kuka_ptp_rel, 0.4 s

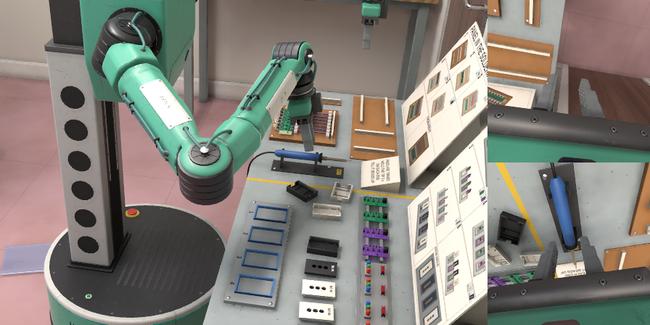R joints 67 50 -63 128 69 -102 70, 500 -211 856, 26 0 -97, 1 100 0, 34. L joints 103 46 -95 95 -81 93 -131, 618 256 933, 0 0 -100, 0 100 0, 32. Torso joints 494. Base. Camera 543 -1580 1621, -12 85 -52, 99 16 3

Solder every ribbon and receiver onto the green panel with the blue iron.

R: PTP_REL {A1 -1.87, A2 0.50, A3 -0.65, A4 -0.01, A5 -1.84, A6 1.86, A7 -0.34}
